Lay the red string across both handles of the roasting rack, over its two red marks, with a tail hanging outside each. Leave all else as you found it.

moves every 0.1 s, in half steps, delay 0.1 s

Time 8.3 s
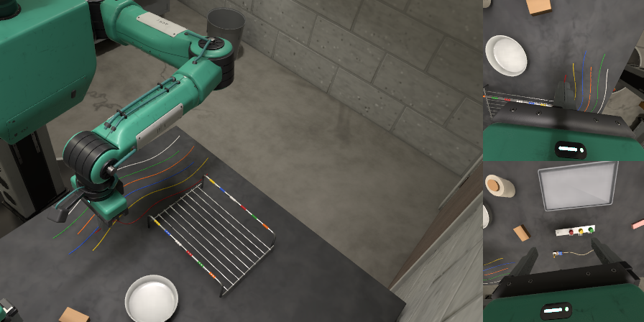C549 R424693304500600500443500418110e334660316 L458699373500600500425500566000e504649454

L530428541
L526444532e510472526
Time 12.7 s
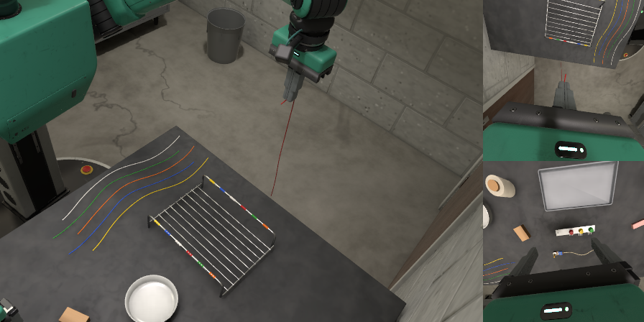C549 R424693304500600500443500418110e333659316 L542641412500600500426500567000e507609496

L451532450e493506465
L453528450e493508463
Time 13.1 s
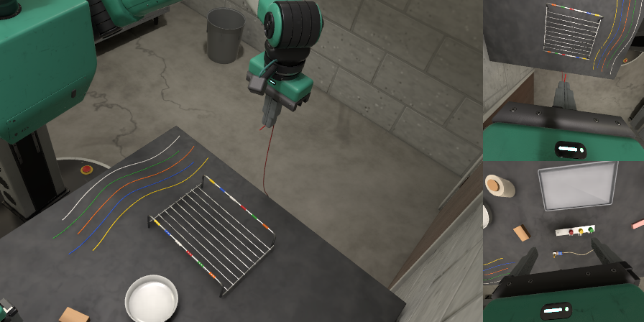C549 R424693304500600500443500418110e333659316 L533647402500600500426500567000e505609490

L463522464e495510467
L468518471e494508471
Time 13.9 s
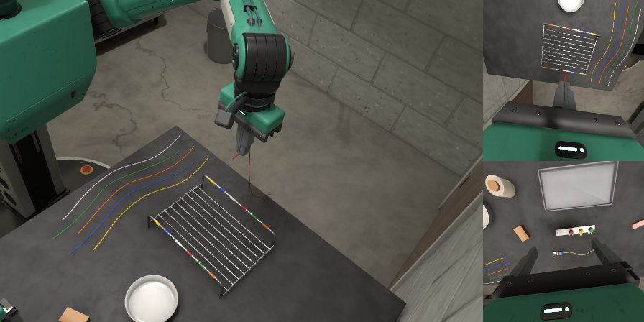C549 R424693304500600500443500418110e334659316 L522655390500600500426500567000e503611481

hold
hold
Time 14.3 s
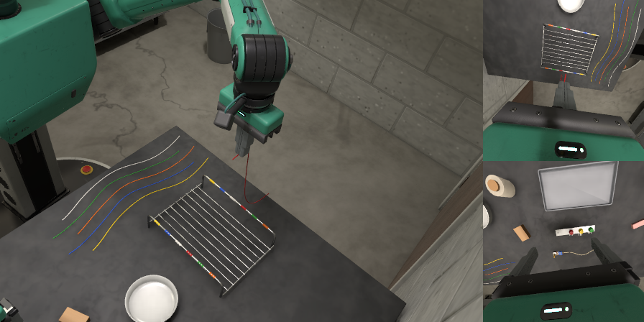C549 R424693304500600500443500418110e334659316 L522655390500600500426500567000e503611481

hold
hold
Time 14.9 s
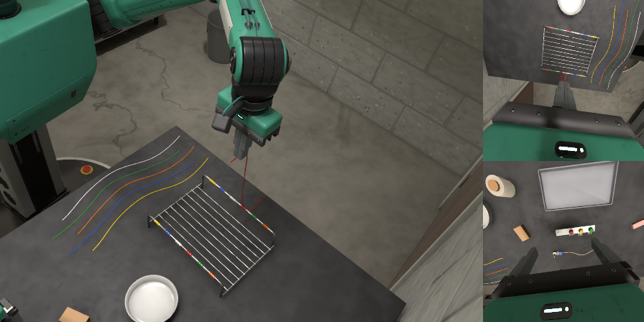C549 R424693304500600500443500418110e334659316 L520656386500600500426500567000e502612477

L465534450e481516449
L458546445e480520446
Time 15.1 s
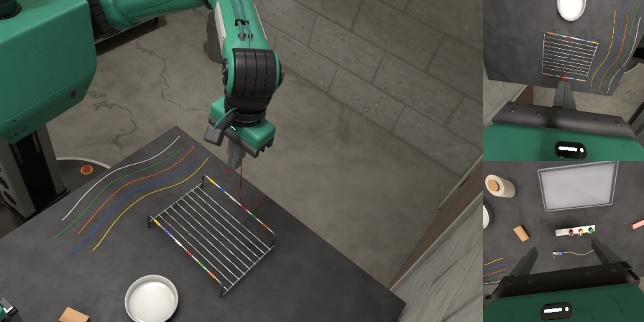C549 R424693304500600500443500418110e334659316 L518658382500600500426500567000e501613475

L453562448e486528447
L452574454498502500500e493532454
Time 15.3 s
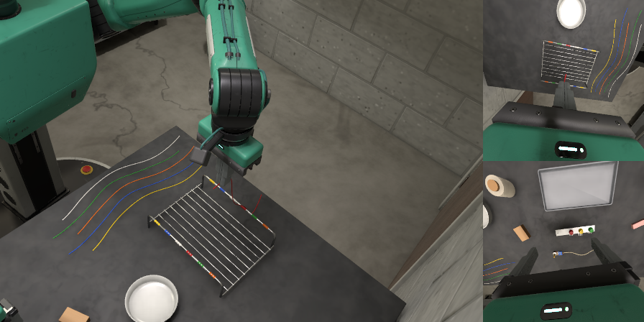C549 R424693304500600500443500418110e334659316 L513664376500600500426500567000e499614469

L455580461e496536457
L459584466e496538459
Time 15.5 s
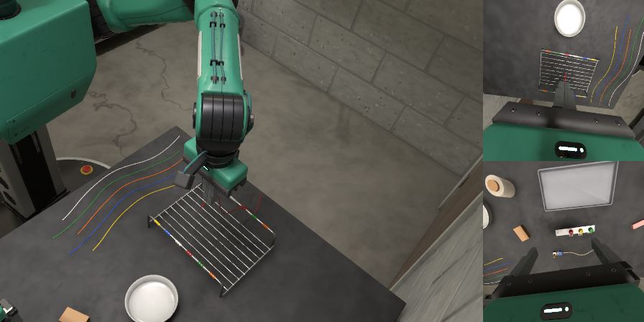C549 R424693304500600500443500418110e334659316 L508673371500600500426500567000e498617465

L460588468e496540461
L464590472e496542461
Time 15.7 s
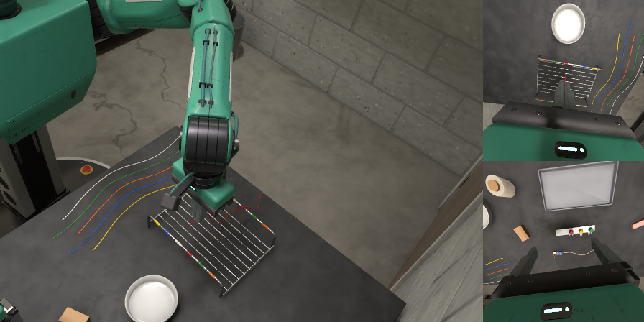C549 R424693304500600500443500418110e334659316 L503682367500600500426500567000e498621461

L467582477e495540465
L473566480
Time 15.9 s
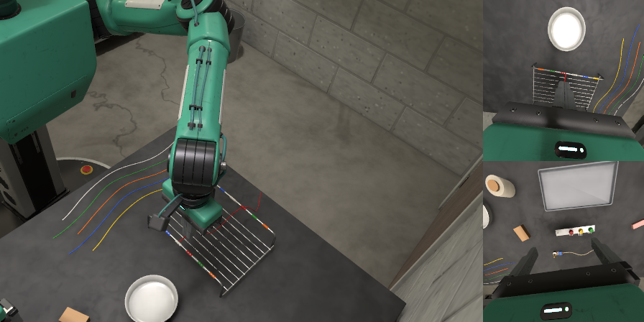C549 R424693304500600500443500418110e334659316 L499694363500600500426500567000e497627456

L480546487
L489528494
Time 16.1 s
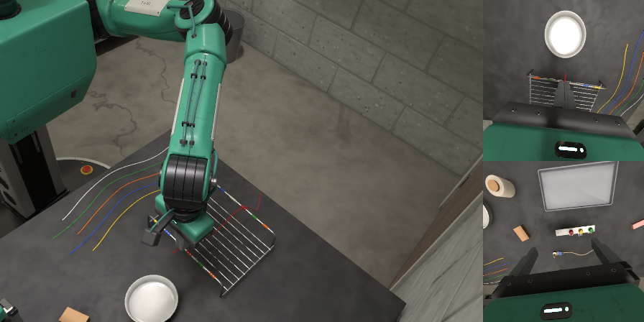C549 R424693304500600500443500418110e334659316 L496700361500600500426500567000e497630454

L494512499
hold
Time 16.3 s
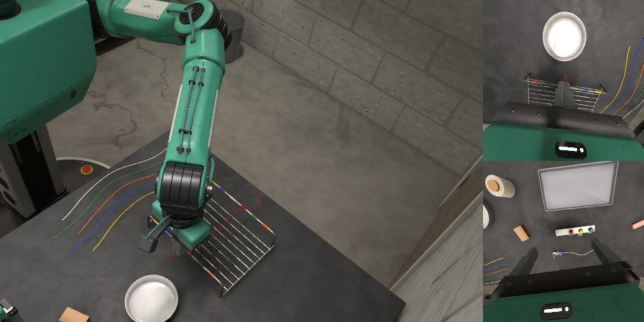C549 R424693304500600500443500418110e334659316 L496701360500600500426500567000e497631453

hold
hold
L498500498
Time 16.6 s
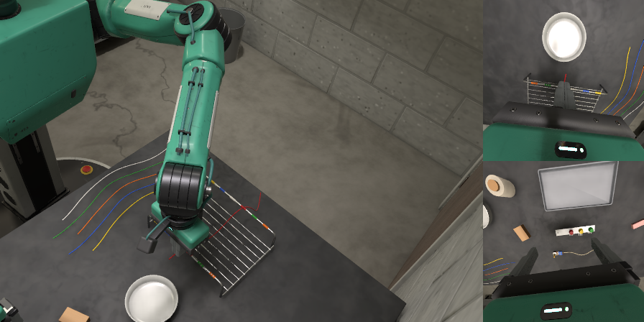C549 R424693304500600500443500418110e334659316 L496702360500600500426500567000e497631453

L493504491502500500500
L486516484
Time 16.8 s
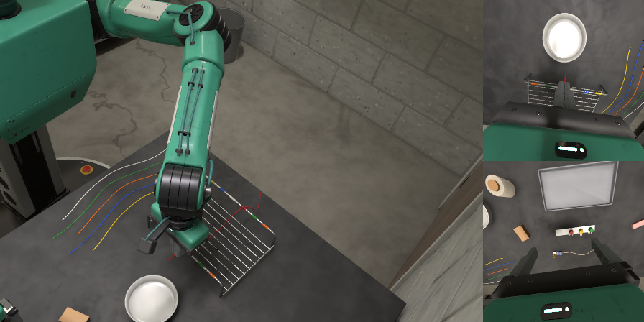C549 R424693304500600500443500418110e334659316 L495702360500600500426500567000e497631453

L481526477
L479538479e480526469
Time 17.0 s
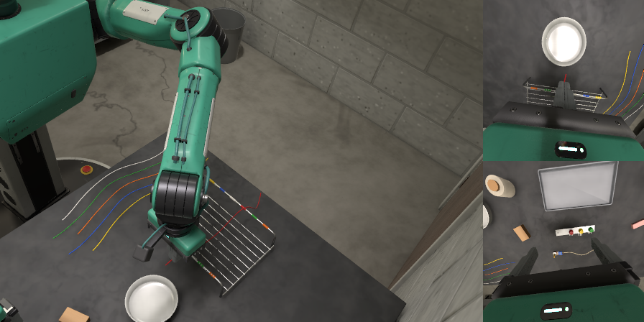C549 R424693304500600500443500418110e334659316 L494704357500600501426499567000e495633450

L482546483e484528473
L489548492e494532483
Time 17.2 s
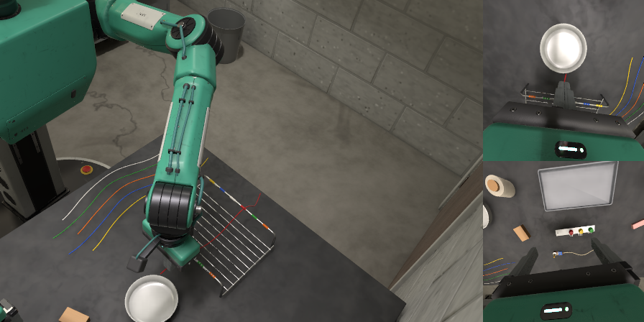C549 R424693304500600500443500418110e334659316 L491709355500600501426499567000e493636447

L498546500e501532490
L501534504e501522494
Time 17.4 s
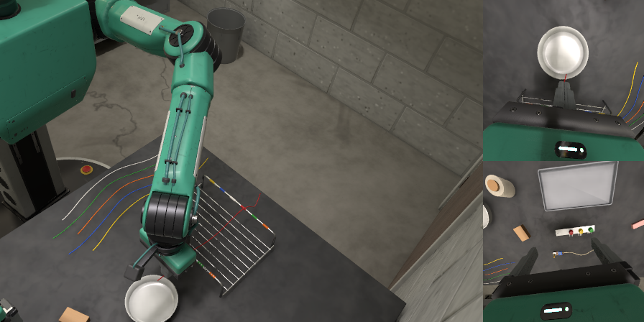C549 R424693304500600500443500418110e334659316 L491714354500600501426499567000e493638445

L501520506
L499508504
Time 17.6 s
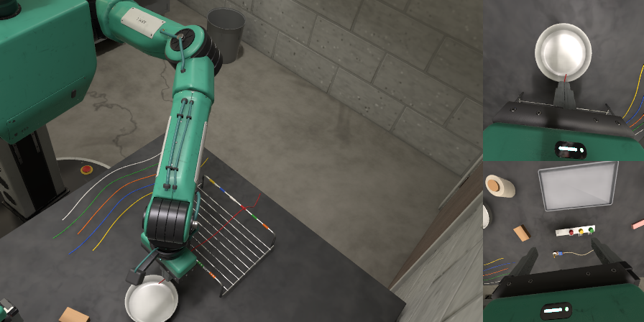C549 R424693304500600500443500418110e334659316 L491718354500600501426499567000e493641445

hold
hold
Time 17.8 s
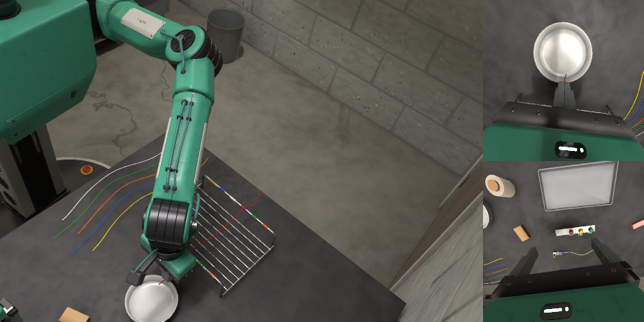C549 R424693304500600500443500418110e334659316 L491719354500600501426500567000e493641445

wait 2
L499498504498498500525
L499494504498498500526
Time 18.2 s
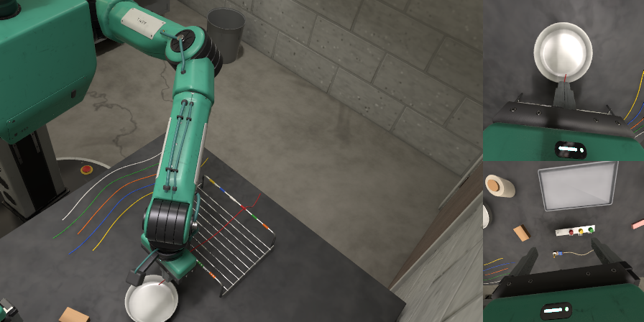C549 R424693304500600500443500418110e334659316 L491719354500600501426500567000e493641445

L499482504
L499466504500500500504
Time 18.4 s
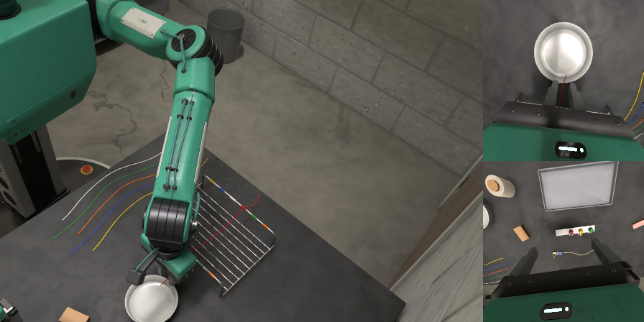C549 R424693304500600500443500418110e334659316 L491719354500600500426500567026e494641445

L503438507
L508416513498500500507e498460514
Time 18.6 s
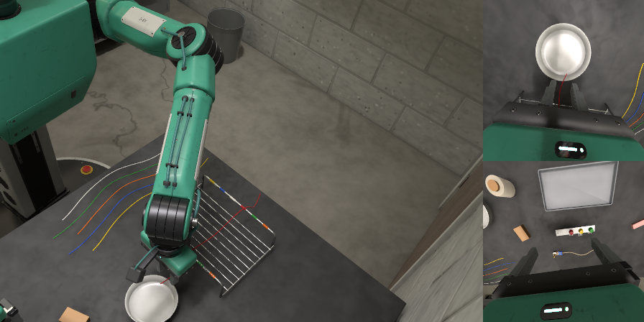C549 R424693304500600500443500418110e334659316 L491715354500600500426500567030e494639446

L522408530e506450529
L535412548500502500511e518456543
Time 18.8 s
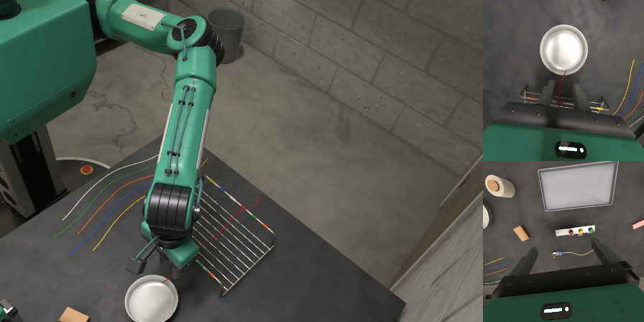C549 R424693304500600500443500418110e334659316 L493704356500600499426501567037e494631450

L555424565e532462559
L565434578502500502510e538466570
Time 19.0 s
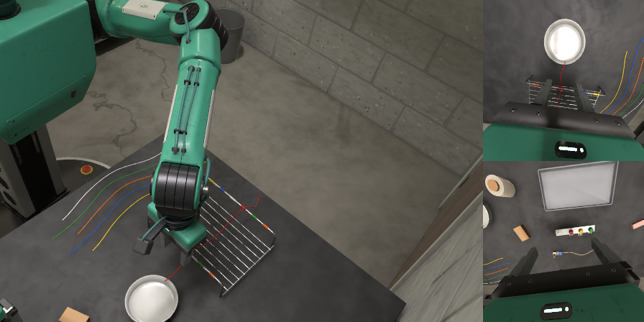C549 R424693304500600500443500418110e334659316 L496697360500600499426501567048e496629453

L568438583e535468576
L566438583500500500509e531472573
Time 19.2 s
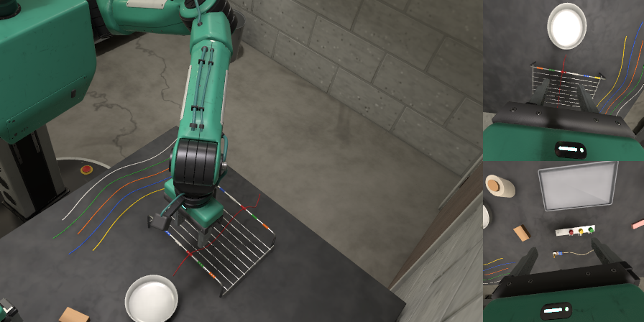C549 R424693304500600500443500418110e334659316 L505688370500600499426500567058e502623466

L563442578e526478569
L556450569500500500503e520484558
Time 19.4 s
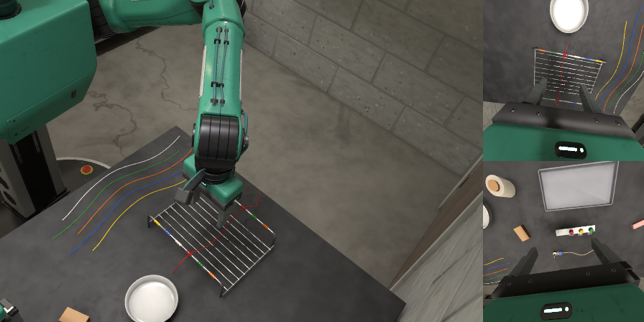C549 R424693304500600500443500418110e334659316 L512682379500600499426501567067e505619474

L541464551
L525476534
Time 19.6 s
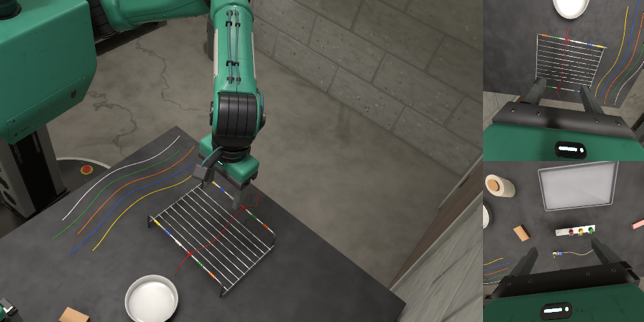C549 R424693304500600500443500418110e334660316 L517678384500600499426500567070e506619477

L511488518
hold
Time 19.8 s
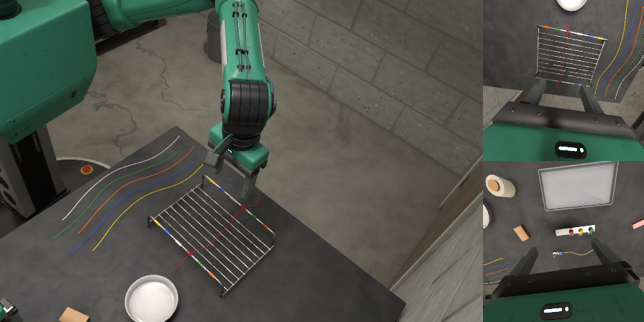C549 R424693304500600500443500418110e334660316 L520676388499600499426500567070e507618481

hold
hold
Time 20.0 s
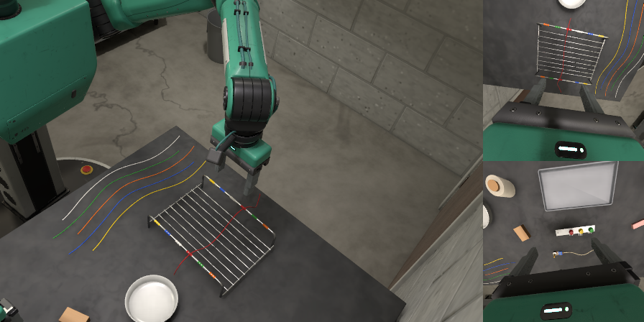C549 R424693304500600500443500418110e334660316 L520675388500600499426500567070e507618481

hold
hold
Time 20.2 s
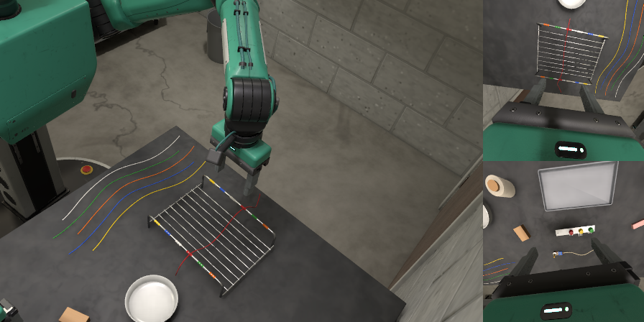C549 R424693304500600500443500418110e334660316 L520675388500600499426500567070e507618481

hold
L497500504
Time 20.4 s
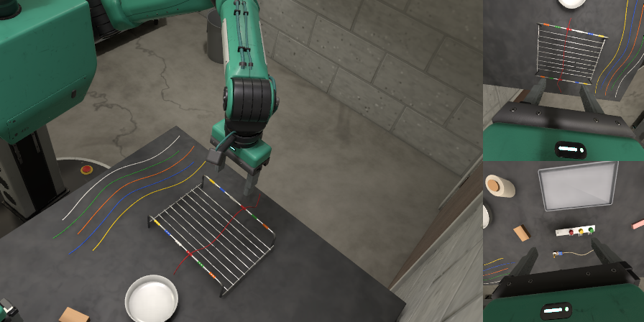C549 R424693304500600500443500418110e334660316 L520675388500600499426500567070e507618481

hold
hold
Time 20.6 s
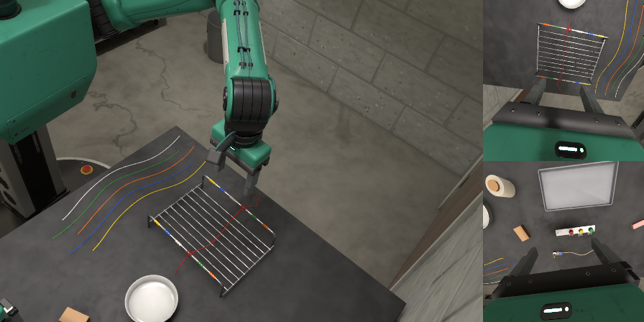C549 R424693304500600500443500418110e334660316 L520675388500600499426500567070e508618481

L500498502
hold
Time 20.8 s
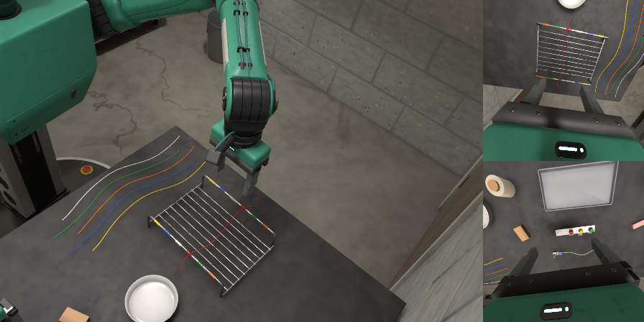C549 R424693304500600500443500418110e334660316 L520675388500600499426500567070e508618481

hold
hold
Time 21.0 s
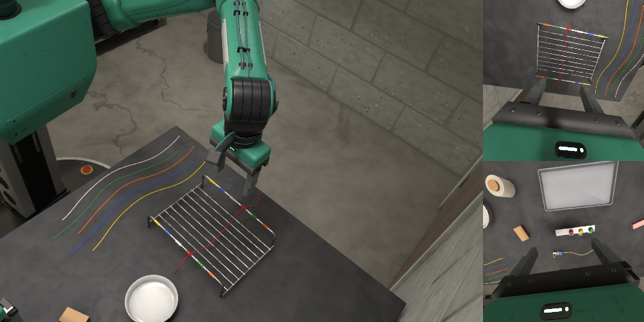C549 R424693304500600500443500418110e334660316 L520675388500600499426500567070e507618481

hold
hold
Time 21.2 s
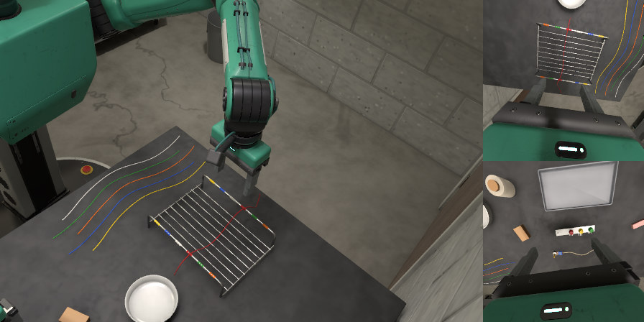C549 R424693304500600500443500418110e334660316 L520675388500600499426500567070e507618481

hold
hold
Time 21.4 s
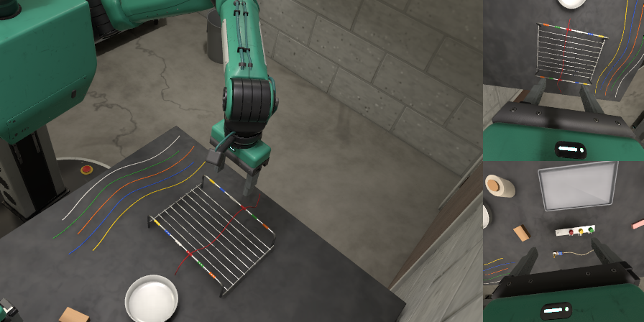C549 R424693304500600500443500418110e334660316 L520675388500600499426500567070e507618481

hold
hold
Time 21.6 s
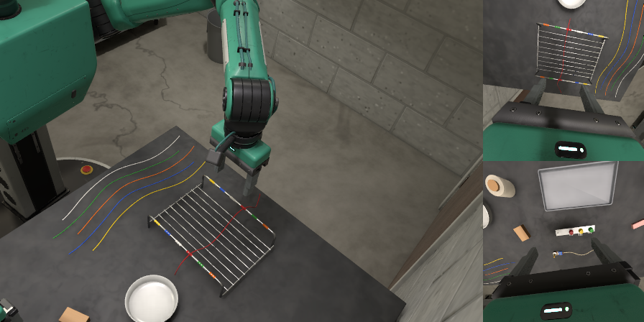C549 R424693304500600500443500418110e334660316 L520675388500600499426500567070e507618481

hold
hold
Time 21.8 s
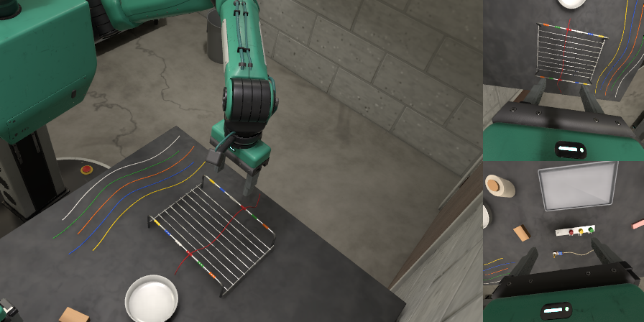C549 R424693304500600500443500418110e334660316 L520675388500600499426500567070e507618481

hold
hold
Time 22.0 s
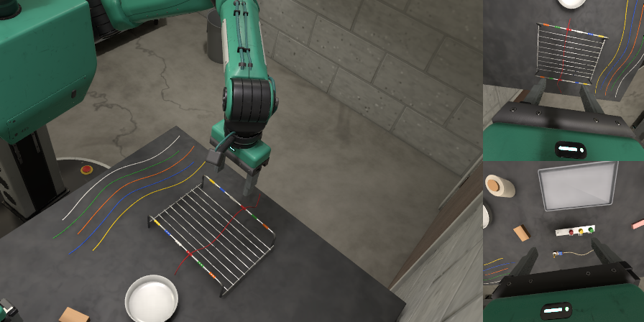C549 R424693304500600500443500418110e334660316 L520675388500600499426500567070e507618481

done
